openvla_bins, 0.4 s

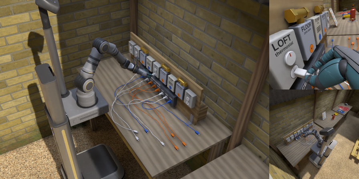R 125 -109 1944, 72 19 67, 49 54 -68, 0, tips 12 31 104, 14 46 105, 5 36 62. Base. Camera 1318, -1 -78 -63

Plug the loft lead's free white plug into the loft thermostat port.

134 125 129 128 128 128 1 128 132 127 128 125 127 128 128 127 128 128 128
